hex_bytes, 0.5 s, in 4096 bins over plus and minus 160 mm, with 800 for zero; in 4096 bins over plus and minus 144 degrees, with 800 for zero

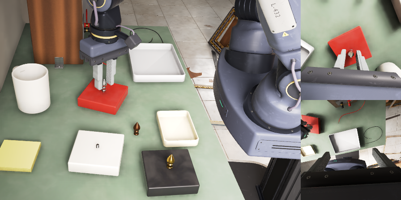R 0 205 962, 0 100 0, 0 0 100, 110. L -73 464 714, 0 100 0, -71 0 -70, 26. Camera 1320, 5 58 81, 100 -9 0

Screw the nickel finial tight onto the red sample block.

8008048018008008000007F87FA8047FE80146EC43
